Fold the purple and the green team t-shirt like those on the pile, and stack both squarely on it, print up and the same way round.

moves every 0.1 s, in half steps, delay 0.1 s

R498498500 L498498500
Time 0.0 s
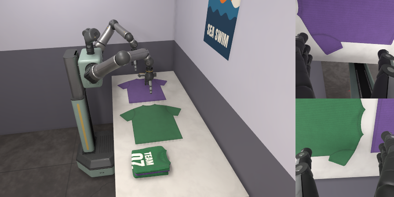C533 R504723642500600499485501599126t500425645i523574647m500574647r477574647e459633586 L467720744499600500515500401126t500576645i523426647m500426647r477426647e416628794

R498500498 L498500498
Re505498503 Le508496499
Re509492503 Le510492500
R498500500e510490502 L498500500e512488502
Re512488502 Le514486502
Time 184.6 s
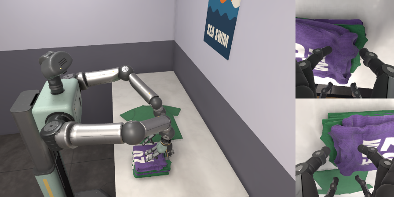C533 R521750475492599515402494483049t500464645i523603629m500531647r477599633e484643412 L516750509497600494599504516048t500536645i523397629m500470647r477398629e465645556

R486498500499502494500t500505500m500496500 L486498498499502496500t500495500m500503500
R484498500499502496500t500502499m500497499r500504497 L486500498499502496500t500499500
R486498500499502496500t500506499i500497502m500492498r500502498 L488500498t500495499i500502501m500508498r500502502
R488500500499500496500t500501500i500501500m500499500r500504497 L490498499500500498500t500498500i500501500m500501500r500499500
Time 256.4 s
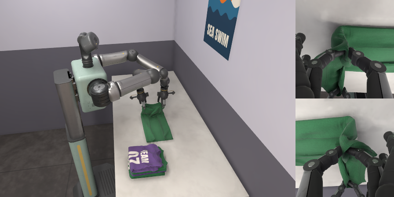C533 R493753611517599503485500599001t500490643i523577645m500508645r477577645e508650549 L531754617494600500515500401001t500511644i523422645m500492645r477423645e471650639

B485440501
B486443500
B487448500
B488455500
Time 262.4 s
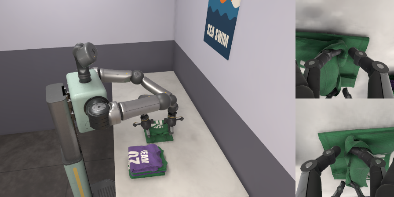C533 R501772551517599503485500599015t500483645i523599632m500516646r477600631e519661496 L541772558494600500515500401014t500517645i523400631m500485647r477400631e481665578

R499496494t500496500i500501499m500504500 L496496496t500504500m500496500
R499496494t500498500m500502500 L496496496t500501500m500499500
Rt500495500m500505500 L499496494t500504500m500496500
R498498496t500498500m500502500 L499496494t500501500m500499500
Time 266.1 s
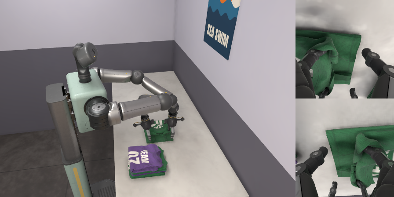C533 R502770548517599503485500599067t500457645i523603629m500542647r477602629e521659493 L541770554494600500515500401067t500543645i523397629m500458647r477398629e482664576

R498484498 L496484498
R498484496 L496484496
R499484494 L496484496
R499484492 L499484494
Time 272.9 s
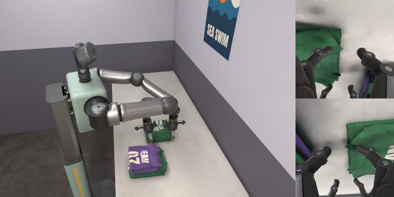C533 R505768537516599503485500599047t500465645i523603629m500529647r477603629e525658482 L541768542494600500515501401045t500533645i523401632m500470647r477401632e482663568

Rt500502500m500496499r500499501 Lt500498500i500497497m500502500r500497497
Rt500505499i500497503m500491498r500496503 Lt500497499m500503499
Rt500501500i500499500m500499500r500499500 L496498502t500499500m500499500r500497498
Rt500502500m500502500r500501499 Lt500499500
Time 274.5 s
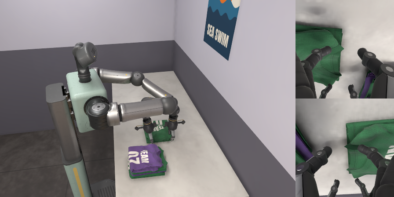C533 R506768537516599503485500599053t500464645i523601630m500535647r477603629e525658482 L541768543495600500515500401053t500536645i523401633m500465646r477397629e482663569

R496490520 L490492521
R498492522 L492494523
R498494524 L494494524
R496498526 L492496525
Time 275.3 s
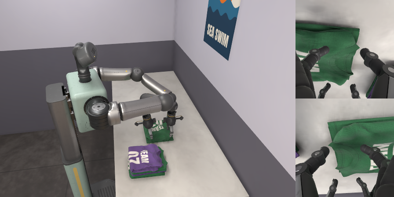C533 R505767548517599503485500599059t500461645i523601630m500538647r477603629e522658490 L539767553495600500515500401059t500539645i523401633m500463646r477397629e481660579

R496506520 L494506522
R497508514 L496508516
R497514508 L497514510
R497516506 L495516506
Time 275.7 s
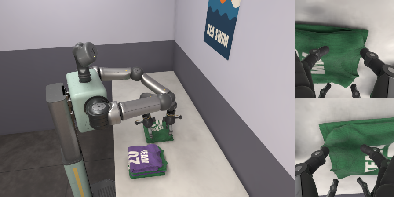C533 R504769552516599503485500599059t500461645i523601630m500538647r477603629e521660493 L538769558494600499515500401059t500539645i523401633m500463646r477397629e481660583

R498516504 L496516504
R498514502 L496514504
R498512500 L496512500
R498506500 L498506500
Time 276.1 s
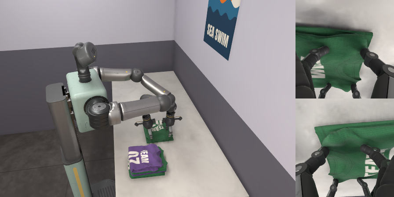C533 R504773552517599503485500599059t500461645i523601630m500538647r477603629e520662495 L538772558494600500515500401059t500539645i523401633m500463646r477397629e481663582

hold
hold
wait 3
L498498498
hold
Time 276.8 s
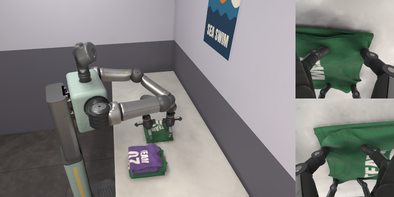C533 R504773552517599503485500599059t500461645i523601630m500538647r477603629e520663495 L538773558494600500515500401059t500539645i523401633m500463646r477397629e481664582

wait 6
R498500498
R498502500 L498500500
R498504500 L498504500
R498504500 L496504500
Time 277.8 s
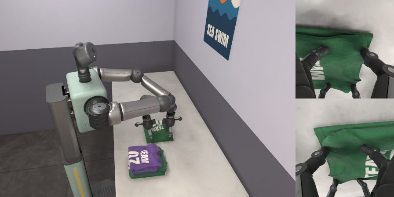C533 R504773552517599503485500599059t500461645i523601630m500538647r477603629e520663495 L538773558494600500515500401059t500539645i523401633m500463646r477397629e481664582

R500504500 L496504500
R500504500 L496504500
R498504498 L496504500
R498504498 L496504500
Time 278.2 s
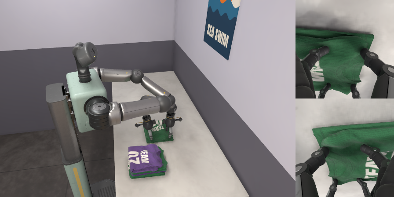C533 R505775553517599503485500599059t500461645i523601630m500538647r477603629e520664495 L538774558494600500515500401059t500539645i523401633m500463646r477397629e481665581

R498504500 L496504500
R500504500 L496504500
R500504500 L496504500
R498504500 L498504500
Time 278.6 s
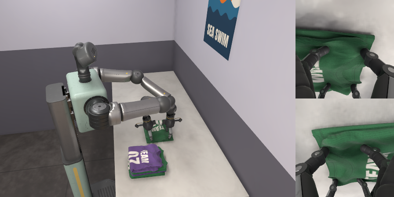C533 R505776552517599503485500599060t500461645i523601630m500538647r477603629e519665495 L538776558494600500515500401059t500539645i523401633m500462646r477397629e481666581

R498502500 L498502500
R498502500 L496502500
R500504500 L496502500m500499500
R500504500 L496502500
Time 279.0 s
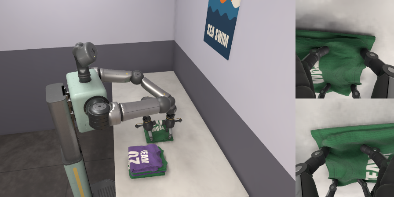C533 R505777552517599503485500599060t500461645i523601630m500538647r477603629e519666495 L538777558494600500515500401059t500539645i523401633m500462646r477397629e481666580

L496502500
Lm500499501
R500504500t500502500m500498500 L498502500t500498500m500502500
R500504502t500504500i500501499m500495500r500499501 L496504502t500497500m500505500r500501501
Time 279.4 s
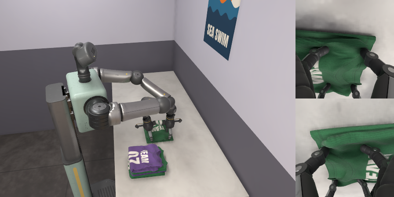C533 R505777553517599503485499599060t500460645i523601630m500538646r477603629e519666495 L538777558495600500515501401059t500539645i523401633m500462646r477397629e481667580

R498502504t500508499i500498501m500489499r500497503 L495504506t500493499i500499499m500511499r500505504
R498502504t500511498i500495504m500484497r500493506 L495502506t500489499i500503502m500516498r500506505
R498504504t500511498i500493506m500485497r500493506 L496502504t500489499i500505504m500515498r500506505
R498504504t500511499i500494504m500487498r500493506 L498502504t500489499i500506504m500513498r500506505
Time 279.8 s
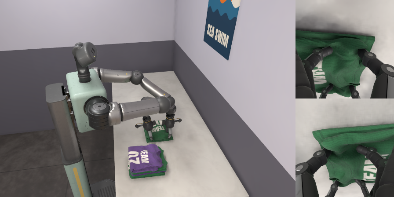C533 R505777554517599503485499599043t500467644i523596635m500527645r477599632e519666496 L538777559494600500515501401043t500533644i523405635m500472645r477401632e480667581

R498502504t500510499i500496503m500490499r500493505 L496502504t500490498i500504503m500511498r500506505
R498502504t500509499i500497502m500492499r500494505 L496502504t500492499m500508499r500507505
R498502504t500508499i500494504m500493499r500495503 L496502504r500507504
R498502504t500505500i500497502m500496500r500495503 L498502504m500502501r500507504
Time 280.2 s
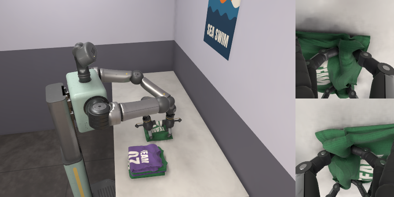C533 R505778555517599503485499599025t500476643i523591639m500519644r477592638e518667497 L537778560494600500515501401024t500524643i523411640m500482643r477408638e480667582

R498504504t500505500i500497502m500495500r500498501 L498502504t500497500i500499499m500502501r500507504
R498504504t500503500m500497501 L495502506t500498500i500498499m500501501r500506504
R498504504t500504500i500499500m500496500r500506496 L495504508t500497500i500497498m500502500r500503502
R497504506t500506499m500493499r500505496 L497504508t500493499i500497498m500507499r500503501
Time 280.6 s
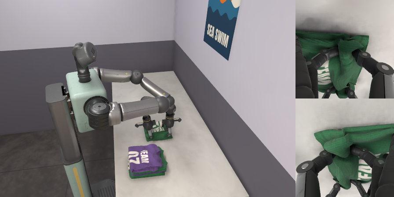C533 R505778556517599503485499599020t500478644i523588641m500516644r477584643e518667497 L537778561495600500515501401022t500523644i523411640m500483644r477415642e480667582

R497504506t500507498i500499501m500493498 L497502508t500492498i500500499m500508498r500502501
R497504506t500508498i500495502m500492498 L497502508t500492498i500501501r500504502
R497504506t500508498m500492498 L497504506t500492498i500502501m500507498r500505502
R497504506i500499501r500504497 L495504506i500505503
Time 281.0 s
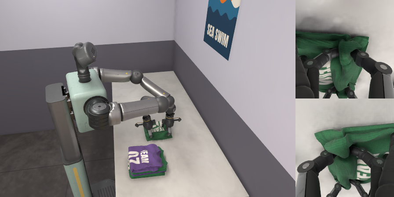C533 R505778557517599503485499599015t500480644i523586642m500513644r477585643e518667498 L537778562494600500515501401013t500519643i523410639m500488643r477418643e480667583

R498504504t500508498i500495502m500493498 L495502508i500504502m500506499
R497504506m500493498 L497502508t500494499i500504502m500506499
R495506506i500499500m500492498 L497504508t500493499i500504502r500502501
R495506506i500496502 L497504508i500505503m500507498
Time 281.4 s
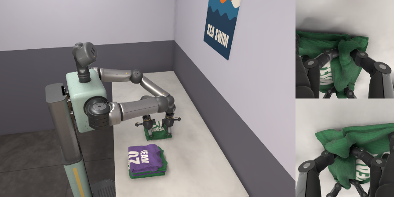C533 R504777558517599504485499599013t500482644i523583643m500512644r477584643e517667499 L537778563494600500515501401011t500518643i523414641m500489643r477421644e480666584

R497504506t500508498i500495503 L497504508i500505503
L497504506t500492498
Ri500496502 Li500502501m500508498
Ri500497501m500492497r500505497 L498504504
Rt500509497
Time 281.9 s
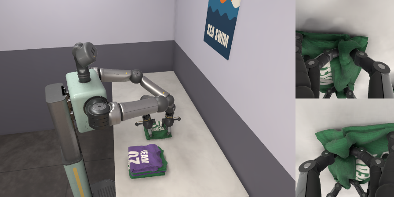C533 R504777559517599504485499599012t500482644i523581644m500512644r477584643e517667500 L537778564494600500515501401010t500517644i523418644m500489644r477422645e480666584

Ri500497501 Lt500492497i500501500
Ri500496502 Lm500508497
Li500502501
Li500503501
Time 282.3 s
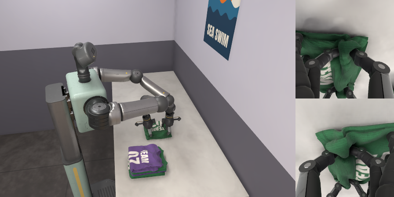C533 R504777559516599504485499599012t500482644i523581644m500512644r477589640e517667500 L537778564494600500515501401010t500517644i523421644m500489644r477422645e480666584

hold
hold
Li500502501
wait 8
L498502502
R496502500 L498500504
R496498500 L498496504
R496492502 L498490504
R496486502 L496484504
R496482502m500491497 L496478504m500508497
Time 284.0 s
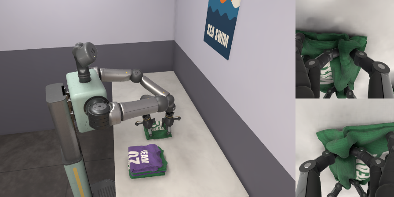C533 R504776559516599503485499599011t500483644i523580644m500512644r477589640e517667500 L537777565494600500515501401009t500516644i523421645m500490644r477422645e480665585

R496478504 L496476504
R495474506 L498474504
R496474504 L498474504
R496480502 L496478504t500492498
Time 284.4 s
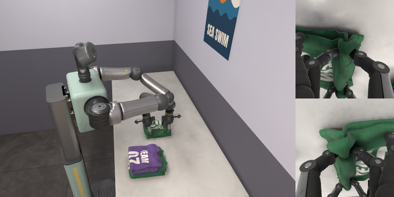C533 R504772560517599503485499599010t500484644i523578645m500512644r477589640e517664500 L537772566495600500515500401008t500516644i523422645m500490644r477422645e479662588

R496482502 L498480502
R498486502 L498486502
R498488502 L496490502t500492497m500509497
L496494500
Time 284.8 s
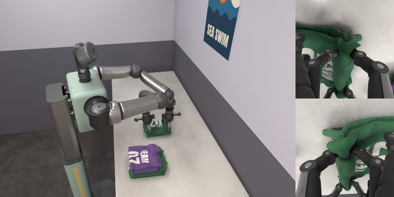C533 R503768561517599503485500599010t500484644i523578645m500512644r477589640e517662500 L537768566495600500515500401008t500515644i523422645m500489644r477422645e479659590

Lm500510497
Lt500492497
L498498500
Lt500491497
Lm500510496
hold
Lm500511496
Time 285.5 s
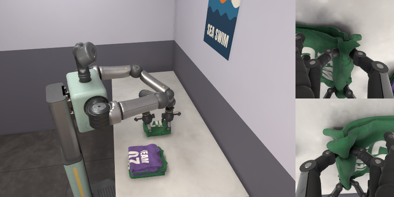C533 R503768561517599503485500599010t500484644i523578645m500512644r477589640e517662500 L536767567494600500515500401008t500515645i523422645m500490645r477422645e479658590

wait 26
R498494500 L498494500
R498488502 L498488502
R497482506 L495482506
R495478508 L495478508
R495474510 L495472510
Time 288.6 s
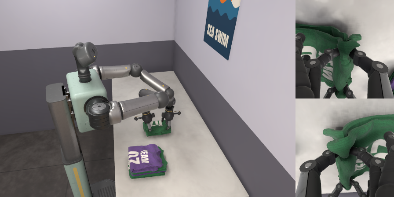C533 R503766562517599503485500599010t500484644i523578645m500512644r477589640e517661501 L536766567494600500515500401008t500515645i523422645m500489645r477422645e479657591

R497468510 L495468510
R497462510e497472508 L497462510
R495460512e493460511 L497460510
R495458510e491454513 L495458510
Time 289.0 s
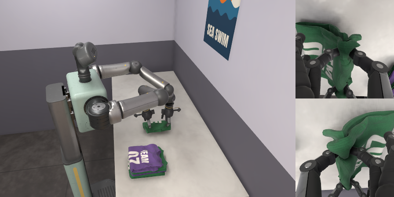C533 R503759564517599503485500599010t500484644i523578645m500512644r477589640e516656502 L536759570495600499515500401008t500515645i523422645m500489645r477422645e478652594

R497456510e493458507 L495458512
R497458508 L495458510
R495460506 L495460506
R497458506e491464505 L497456506
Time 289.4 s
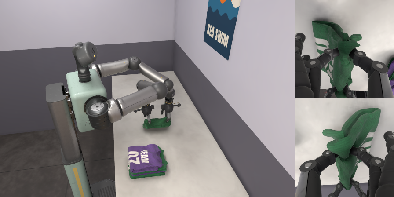C533 R502750567517599503485500599010t500484644i523578645m500512644r477589640e515647504 L535750572495600500515500401008t500515645i523422645m500489645r477422645e476646597

R497458506e487452507 L497458506
R497456506e490454501 L497456506
R496456504e488458503 L495458506
R496458504e486456503 L496458504
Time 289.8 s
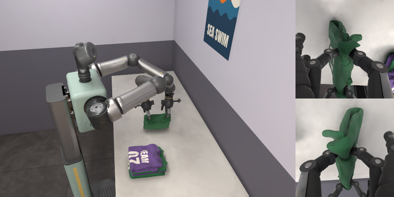C533 R502741568517599503485500599010t500484644i523578645m500512644r477589640e513638504 L535741574495600500515500401008t500515645i523422645m500489645r477422645e475640599

R498460504e488464501 L496458504
R498460504 L498458504
R498462502 L498464502
R500468500 L498468500
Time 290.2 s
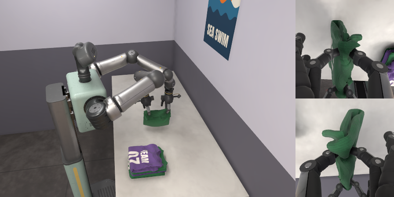C533 R502733570517599503485500599010t500484644i523578645m500512644r477589640e510630504 L535732575495600499515500401008t500515645i523422645m500489645r477422645e473635600

R498474500 L498474500
R496482500e494484499 L498482500
R498486498e492482501 L498486500
R498492498e496490500 L496492498
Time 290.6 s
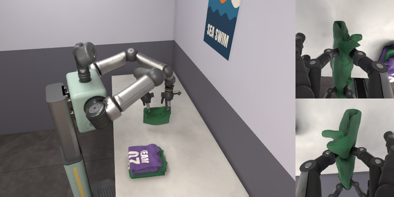C533 R502727570517599503485500599010t500484644i523578645m500512644r477589640e509626504 L535727575495600499515500401008t500515645i523422645m500489645r477422645e472632600

hold
L498498498
hold
hold
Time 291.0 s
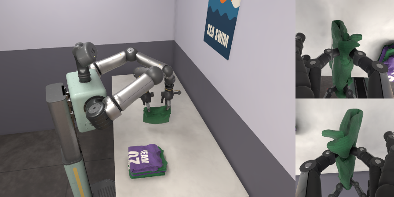C533 R502726570517599503485500599010t500484644i523578645m500512644r477589640e509625504 L535726575494600499515500401008t500515645i523422645m500489645r477422645e472631600

hold
hold
hold
hold
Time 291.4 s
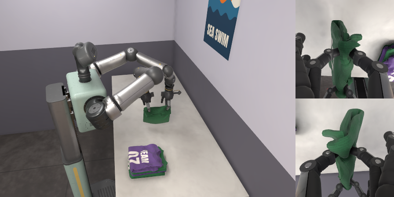C533 R502726570517599503485500599010t500484644i523578645m500512644r477589640e509625504 L535726575494600500515500401008t500515645i523422645m500489645r477422645e472631600

L498500498
hold
hold
hold
